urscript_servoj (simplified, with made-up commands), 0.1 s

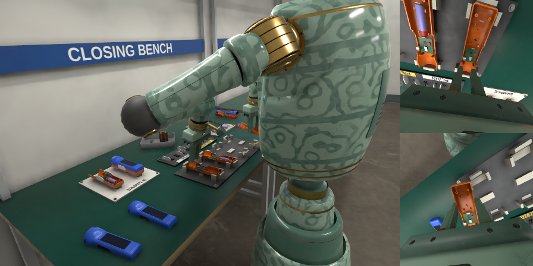R joints 54 56 -84 140 84 -109 137, 283 -205 72, 4 -2 -100, 33 94 0, 38. L joints 67 42 -94 127 76 -102 119, 367 144 63, 21 0 -98, 1 100 0, 18. Torso joints 318. Base. Camera -124 774 452, 55 -76 -35, -82 -57 -5
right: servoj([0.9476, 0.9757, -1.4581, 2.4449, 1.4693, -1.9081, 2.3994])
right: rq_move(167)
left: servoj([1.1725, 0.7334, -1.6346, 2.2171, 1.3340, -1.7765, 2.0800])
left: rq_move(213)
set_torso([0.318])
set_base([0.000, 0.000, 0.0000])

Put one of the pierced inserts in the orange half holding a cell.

right: servoj([1.0090, 0.7927, -1.4956, 2.3887, 1.5666, -2.0136, 2.4635])
right: rq_move(190)
left: servoj([1.2225, 0.6846, -1.5805, 2.0267, 1.4665, -1.7175, 1.8979])
set_base([0.000, 0.000, 0.0002])
